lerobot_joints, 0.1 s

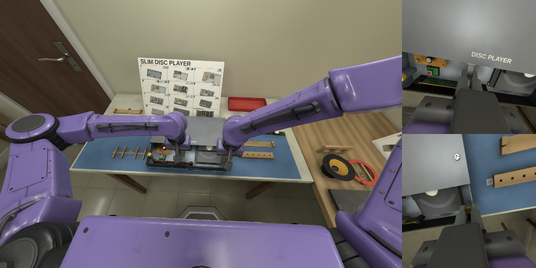R joints 143 11 34 127 -39 -44 80, 368 -95 54, 0 -1 -100, -3 -100 1, 14. L joints 91 43 79 122 -65 -97 107, 393 103 37, 0 0 -100, -3 -100 0, 11. Torso joints 665. Base. Head 2 55. Camera 121 3 590, 57 2 -82, 4 -100 0
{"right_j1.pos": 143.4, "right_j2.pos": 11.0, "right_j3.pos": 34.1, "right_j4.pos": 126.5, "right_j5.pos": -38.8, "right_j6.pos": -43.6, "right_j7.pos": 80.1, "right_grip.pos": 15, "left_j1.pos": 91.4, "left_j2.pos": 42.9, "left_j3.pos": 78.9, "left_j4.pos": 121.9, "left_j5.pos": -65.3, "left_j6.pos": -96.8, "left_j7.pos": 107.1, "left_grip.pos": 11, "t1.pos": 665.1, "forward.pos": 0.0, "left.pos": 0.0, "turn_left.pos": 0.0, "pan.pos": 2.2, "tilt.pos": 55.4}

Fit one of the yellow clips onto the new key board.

{"right_j1.pos": 143.1, "right_j2.pos": 10.8, "right_j3.pos": 34.0, "right_j4.pos": 126.3, "right_j5.pos": -39.1, "right_j6.pos": -43.2, "right_j7.pos": 80.1, "right_grip.pos": 0, "left_j1.pos": 91.6, "left_j2.pos": 42.9, "left_j3.pos": 79.1, "left_j4.pos": 121.9, "left_j5.pos": -64.8, "left_j6.pos": -97.0, "left_j7.pos": 106.6, "left_grip.pos": 25, "t1.pos": 665.2, "forward.pos": 0.0, "left.pos": 0.0, "turn_left.pos": 0.0, "pan.pos": 2.2, "tilt.pos": 55.4}
